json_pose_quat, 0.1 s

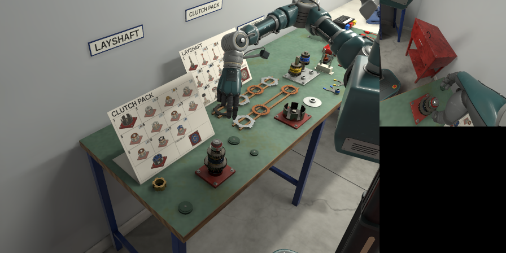R 433 -20 292, 0 1 -100, -28 96 1, 62, tips 15 8 124, 23 86 125, 6 85 125, -10 40 65, -21 39 59. Base. Camera 161 845 930, 35 -70 -62, -90 -44 -1
{"arm": {"position": [0.433, -0.020, 0.292], "rotation": [0.001, -0.142, 0.990, 0.003], "gripper": 0.062, "thumb": [0.015, 0.008, 0.124], "index": [0.023, 0.086, 0.125], "middle": [0.006, 0.085, 0.125], "ring": [-0.010, 0.040, 0.065], "little": [-0.021, 0.039, 0.059]}, "base": [0.000, 0.000, 0.000]}

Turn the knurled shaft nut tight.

{"arm": {"position": [0.429, -0.025, 0.294], "rotation": [-0.002, -0.156, 0.988, 0.002], "thumb": [0.015, 0.009, 0.124], "index": [0.023, 0.085, 0.125], "ring": [-0.010, 0.041, 0.065]}}
